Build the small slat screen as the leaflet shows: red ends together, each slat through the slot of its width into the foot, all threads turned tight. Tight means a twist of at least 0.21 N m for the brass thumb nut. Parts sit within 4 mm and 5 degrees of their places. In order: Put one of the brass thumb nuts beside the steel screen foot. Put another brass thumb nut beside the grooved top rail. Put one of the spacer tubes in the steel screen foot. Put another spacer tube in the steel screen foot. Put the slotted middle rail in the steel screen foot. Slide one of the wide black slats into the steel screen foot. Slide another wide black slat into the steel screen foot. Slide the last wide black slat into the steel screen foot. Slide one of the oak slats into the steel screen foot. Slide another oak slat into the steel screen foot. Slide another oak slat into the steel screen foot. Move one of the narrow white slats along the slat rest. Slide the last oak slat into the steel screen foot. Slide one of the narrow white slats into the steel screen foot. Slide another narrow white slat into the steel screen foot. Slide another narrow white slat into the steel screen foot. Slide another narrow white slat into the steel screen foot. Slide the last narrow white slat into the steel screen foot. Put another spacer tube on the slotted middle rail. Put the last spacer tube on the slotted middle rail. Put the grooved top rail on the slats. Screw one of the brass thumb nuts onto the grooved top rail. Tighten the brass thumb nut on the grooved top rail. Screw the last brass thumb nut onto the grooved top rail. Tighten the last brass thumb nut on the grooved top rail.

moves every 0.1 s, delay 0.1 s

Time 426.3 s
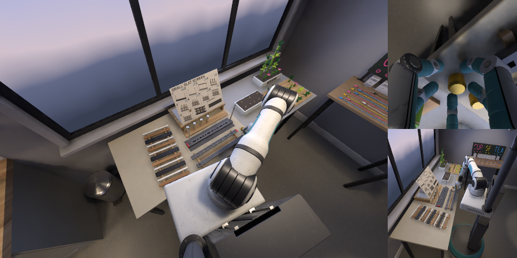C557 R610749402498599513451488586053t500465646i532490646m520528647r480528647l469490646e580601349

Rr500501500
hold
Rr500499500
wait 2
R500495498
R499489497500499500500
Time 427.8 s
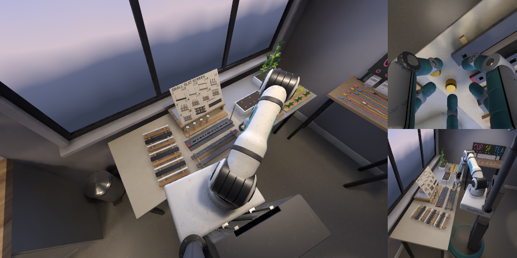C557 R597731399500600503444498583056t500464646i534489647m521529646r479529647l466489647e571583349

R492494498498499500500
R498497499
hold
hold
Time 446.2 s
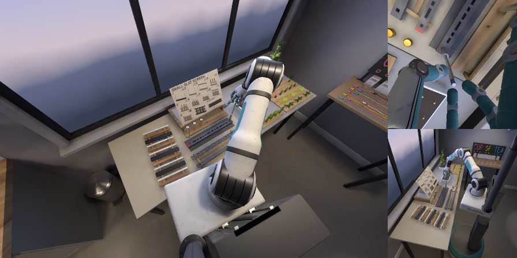C557 R575690434486599501476496597031t500477646i611464631m514519647r487519647l387463629e555574352

R472480495499496492500
R460490493500495496500
R452499491500494499500
R450505490499493500500
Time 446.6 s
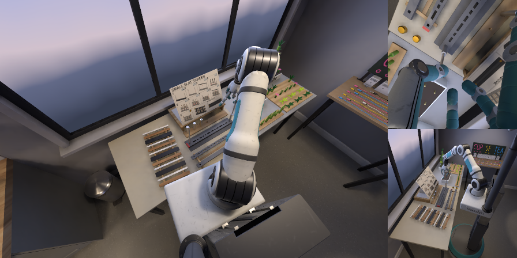C557 R563681433500600500471500596031t500477646i611464631m514519647r487519647l387463629e545564348

R452510491500494500500
R455516492500494501500
R458521492500494501500
R461528492500494500500
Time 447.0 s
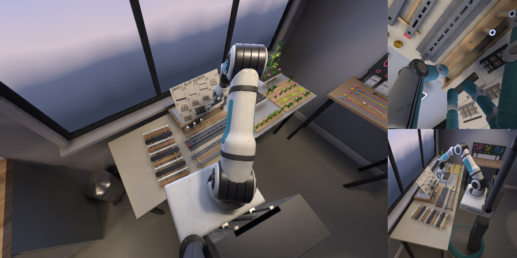C557 R542686429500600500461500592031t500477646i611464631m514519647r487519647l387463629e535562348

R463533493500493500500
R464536493500493501500
R465536493500494501500
R467537493500494500500
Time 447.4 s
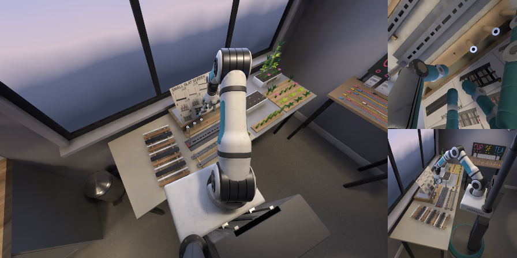C557 R525701426500600500452500588031t500477646i611464631m514519647r487519647l387463629e527568352

R471537495501494500500
R483533496501495501500
R495525498500497501500
R500513499
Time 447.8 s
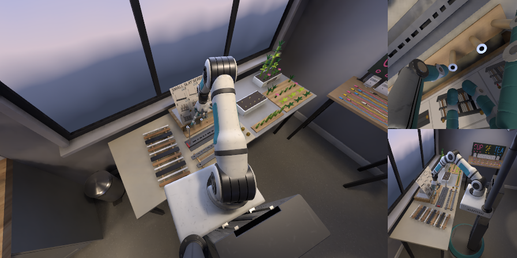C557 R513717424500600500445500583031t500477646i611464631m514519647r487519647l387463629e521577357

hold
hold
hold
hold
hold
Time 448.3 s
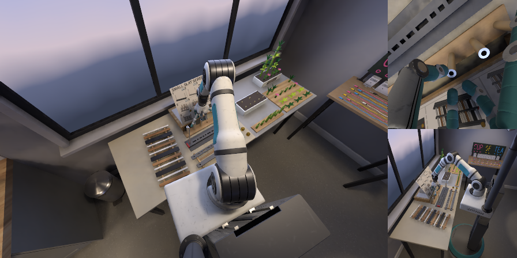C557 R513720424500600500444500583031t500477646i611464631m514519647r487519647l387463629e521580358

R501499500
R502499500
hold
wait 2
R500505499501499500500
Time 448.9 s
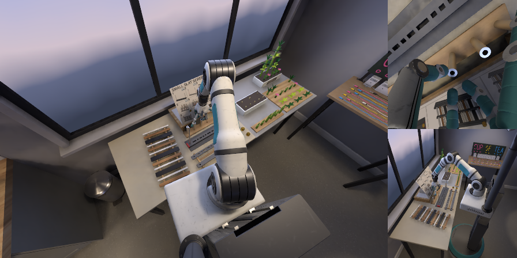C557 R513720424500600500444500583031t500477646i611464631m514519647r487519647l387463629e521580358

R500511499
R501516499
R501519500
R501517500
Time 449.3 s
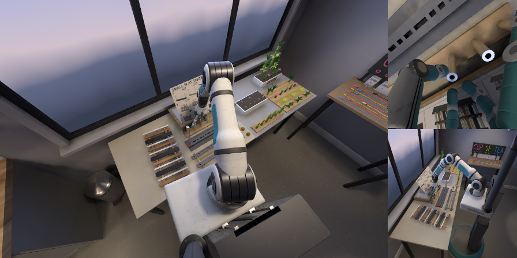C557 R513725424500600500443500582031t500477646i611464631m514519647r487519647l387463629e521583360

R500511499
R500504499
hold
hold
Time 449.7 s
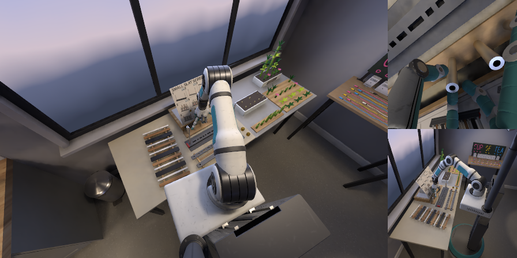C557 R513731424500600500443500582031t500477646i611464631m514519647r487519647l387463629e521587361

Rt500503500i502500498m498497500r502497500
Rt500505500m497496500r503496500
Rt500505500m497496500r503495500
Rt500505500i502499498m496496500r503495500
Rt500505500m497495500r503495500
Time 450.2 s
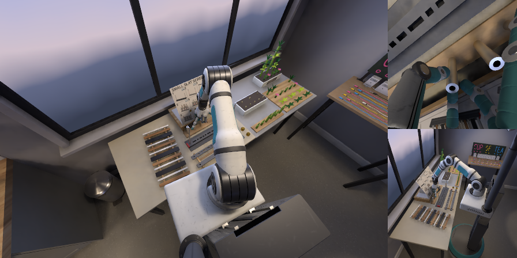C557 R513731424500600500443500582023t500481647i610465632m512516647r489516647l387463629e521587361

Rt500505500m497495500r504495500
Rt500501500m496495499r504495499
Rt500506497m496496497r503495497
Rt500516490i499500501m492489491r508489491l503501503
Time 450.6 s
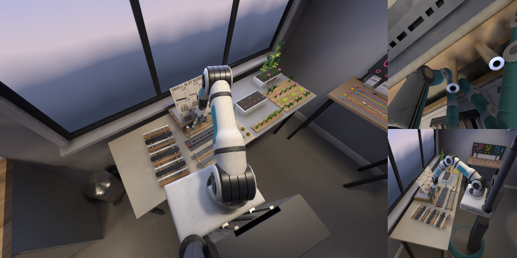C557 R513731424500600501443500582015t500484647i611464631m509513648r491512648l387463629e521587361

Rt500524483i496501504m488483486r512484486l506502505
R501497499t500525482i493502506m488482485r513483485l507502506
R501494499t500524483i493502506r512484486l506502505
R500489499t500523484i494502505r512484487l506502505
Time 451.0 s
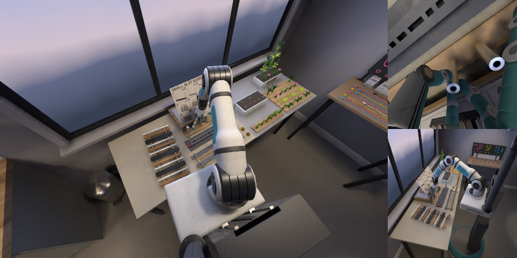C557 R513730424500600500443500582010t500486646i608465634m507512646r493510646l393465634e521587361

R500482499i495502503l506502505
R500472499i497501502m489481486l505502504
R500462498500499500500i497501502r511484487l503501502
R496455494500496500500i495502503
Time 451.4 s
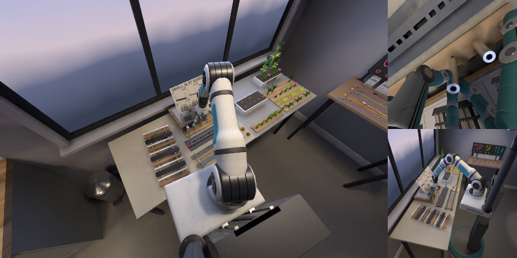C557 R513723424500600501443499582010t500486646i600467639m507512646r493510646l399467639e521581359

R489453487499493500500
R485452482499491500500
R483452480500489500500i496501502m490481486
R482453478500488500500
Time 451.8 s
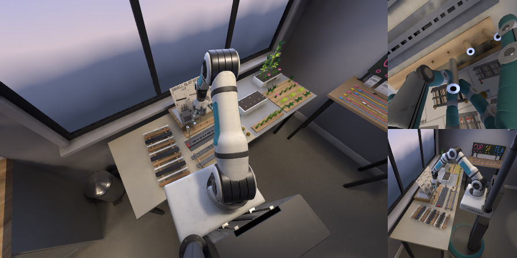C557 R510705420500600500437500578010t500486646i596469642m508512646r493510646l403469642e519565350

R482454477499488500500
R481456476499488500500i497501501
R479460475499488500500
R477463472499488500500i497501501r511484488
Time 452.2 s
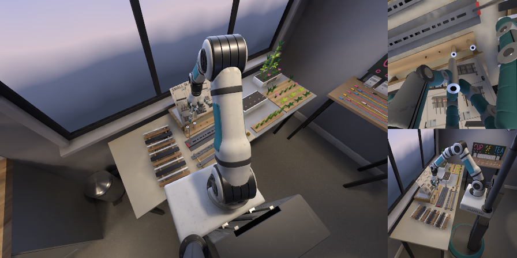C557 R501682409500600501423500563010t500486646i592470644m508512646r493510646l403469642e517550336

R474467469500488500500
R476472467500488500500
R482478466499488500500
R491484467499488501500
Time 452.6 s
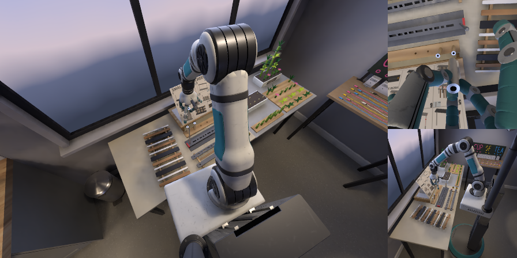C557 R491669398500600501413500550010t500486646i589471645m508512646r493510646l403469642e515540321

R503490469499488501500
R510495474499490500500
R511498480500492500500m491480487
R508499488500495500500
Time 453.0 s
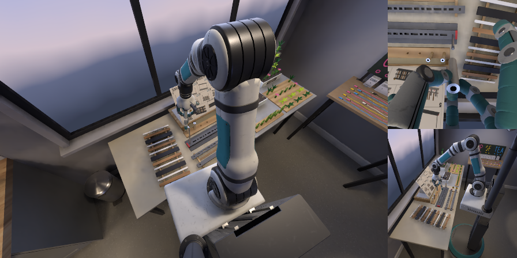C557 R489663383500600500405500531010t500486646i589471645m508512646r493510646l403469642e518535310

R505499495
R502499499
hold
Rm489480486r509484488
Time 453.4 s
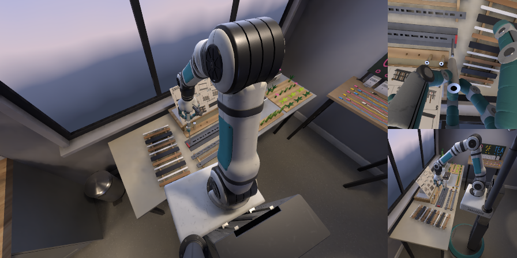C557 R491663380500600500404500527011t500486646i589471645m509511646r493510646l403469642e519534308

R501502499
R501507499
R501511499
R501513498
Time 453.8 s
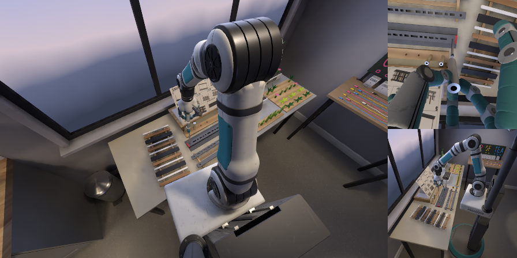C557 R491665380500600500404500527011t500486646i589471645m509511646r493510646l403469642e518534309

R501513498
R502510499
R502507499
R501506499
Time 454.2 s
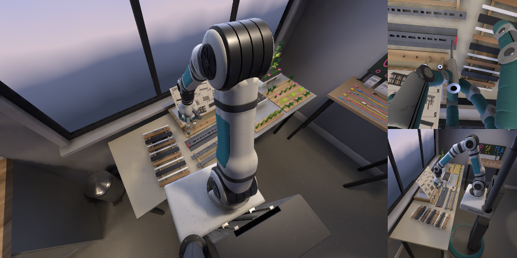C557 R491670380500600500404500527011t500486646i589471645m509511646r493510646l403469642e517536312

R501504499
Rm490479485
hold
hold
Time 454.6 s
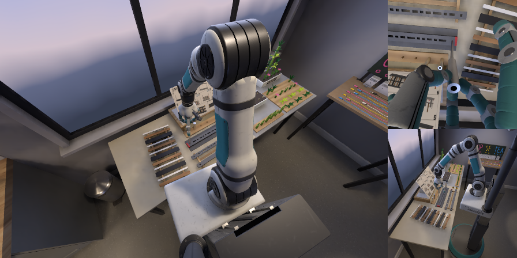C557 R491673379500600500404500527010t500486646i589471645m509511646r493510646l403469642e517536313

R502505501499500501500t501519488m493483489r506488492
R502513502498500502500t501515490m495486491r504490494
R502523502495500503500t501513492m496487493r502492496
R502530502491500505500t501511494m497489494r501494497
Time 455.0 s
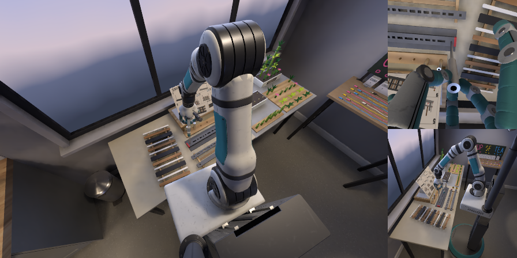C557 R491677380498600498404499527011t500486646i589471645m509511646r493510646l403469642e516538317

R503534503488500508500t501510494m498490495r501495498
R503535502487500510500t501509495m498491495r500496498
R503536501486500510500m498491496r500497499
R503536501486500510500t501508496
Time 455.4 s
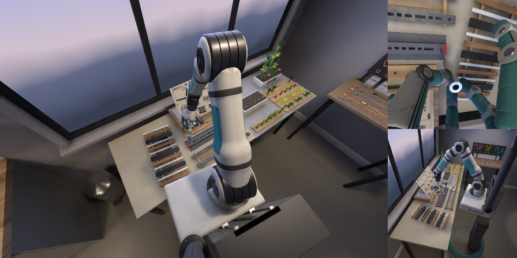C557 R491690381489598481404494528012t500486646i589471645m510511647r492510646l403469642e515548333

R502536501486500510500m496491495r501498499
R502535501486500510500t501507497
R502536501487500510500t501506497m495492495
R502538501489500509500t501506497r502499499
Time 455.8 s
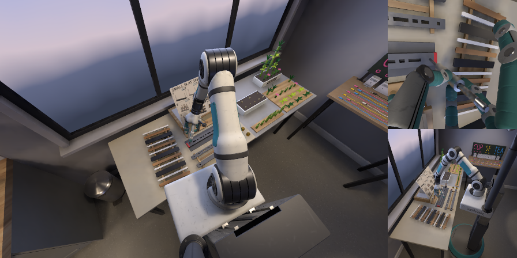C557 R492706381475588460406487530013t500486646i589471645m511512648r491510646l403469642e517566350

R501539500492500505500t501506497
R501538500496501503500t501506497r502500500
R501532499t501506497m494491494
R501525499t501505497
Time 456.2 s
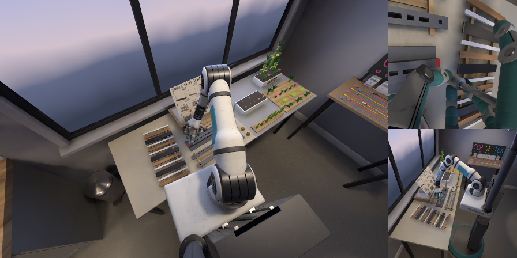C557 R492726381467579449407482532014t500486646i589471645m511514648r491511647l403469642e519586361

R500516499
R500511499
hold
hold
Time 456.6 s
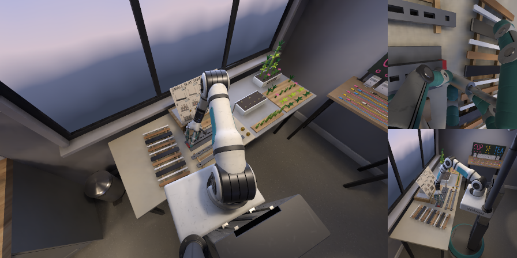C557 R492732381467579449407482533013t500488645i589471645m511514648r492511647l403469642e519593363

Rt501503499m494490494
hold
Rt501502500m495492496r501500500l498499499
Rt500501500m498498499l499500500
Rt500500499m500501500r499500500
Rt500500499r499501500l501500501
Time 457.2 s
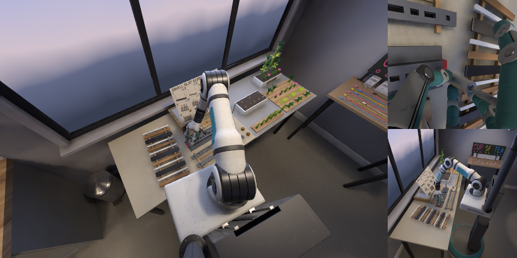C557 R492732381467580450407482533014t500487645i589471645m511515648r493511647l402468641e519593363

Rt500499500m501500500
Rt500499500m501500500r499501500
Rt500496500i502499499m502502499r498503500l498500499
Rt500491500i509497495m504505499r495507500l494498496
Rt500491501i516495491m503504499r495506500l492497494
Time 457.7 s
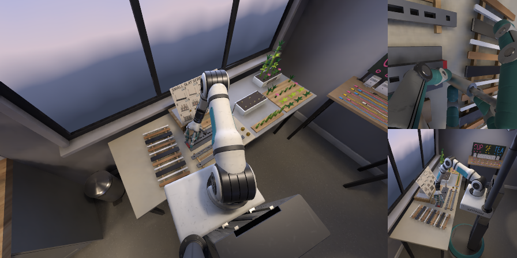C557 R492732381467580450407482533020t500483645i590471644m512517647r491514647l402468641e519593363

Rt500495501i516495490m501502499
Rt500499501i513496491l491497493
R501496499i508497493
R501491499i505498495l493498494
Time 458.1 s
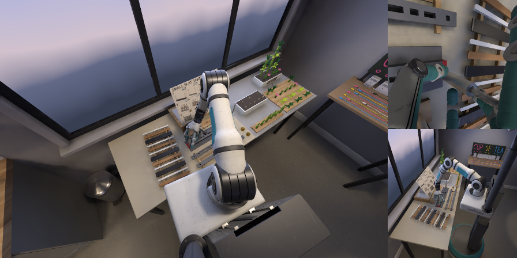C557 R492732381467580450407482533031t500477646i608465633m514519646r487519647l394465636e519593363

R501484499i503499497l494498494
R500477499500500499500l496499496
R500473499500504495500l496499496
R500473499500509492500
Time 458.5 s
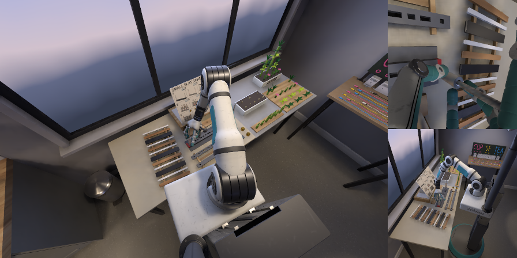C557 R492724381468580450407483533031t500477646i612463630m514519646r486519647l391465633e519587361

R500472498500512490500l496499496
R500472498500512490500
R499472498500512491500
R500472498501512491500
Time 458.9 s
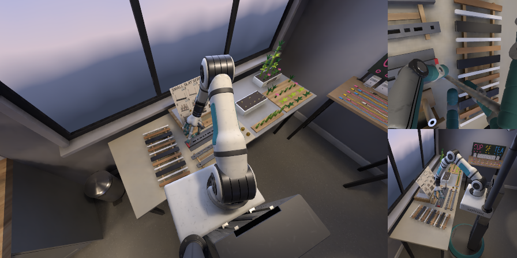C557 R492712381471585456413496550031t500477646i612463630m514519646r486519647l391465632e518574355

R500471498502512491500
R499471498502513492500t500497501m501501501r498502500
R499472497502513493500t500494501m503504501r496505500
R500472497503513493500t500493500m504505500r496505500
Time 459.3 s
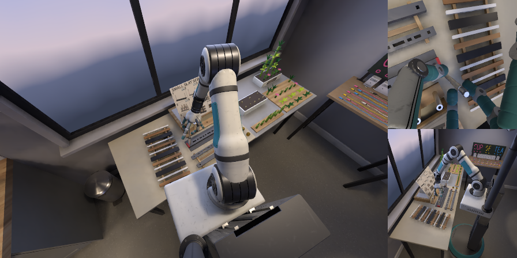C557 R491701380475589463423505564032t500476646i612463630m514519646r486519647l391465632e518561347

R501472498503513493500
R501473499503514494500
R502477501503514495500
R503481504503515495500
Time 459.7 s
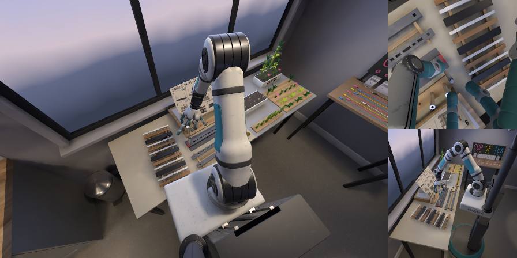C557 R492688380477594474442508581044t500469646i612463630m518524646r482524647l391465632e518550336

R505485508503516495500
R507488510503516496500
R509493513502517496500
R510497515502517496500
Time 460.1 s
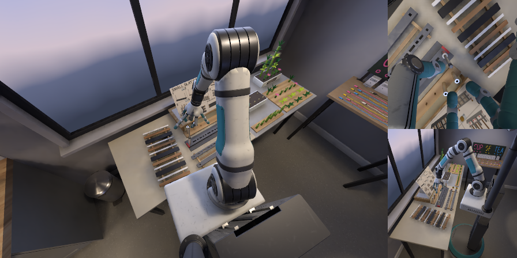C557 R494682384479596484464508593045t500469646i612463630m518524646r482524647l391465632e520545330

R510498516502518496500
R510498516502518497500
R510498517503518497500
R510498516502518497500
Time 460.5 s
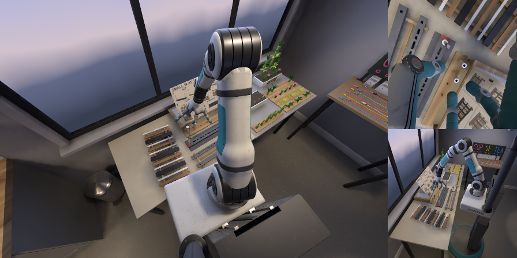C557 R498682392481598492491506599045t500469646i612463630m518524646r482524647l391465632e521545330

R510500514502518498500
R510501511502516498500
R507501506501510499500
hold
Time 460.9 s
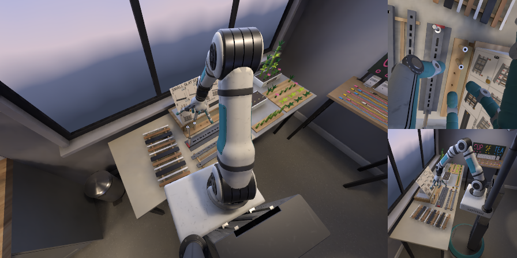C557 R502682398483599499517504599045t500469646i612463630m518524646r482524647l391465632e522545330

hold
hold
hold
R505502501500507499500
R510506503499515498500
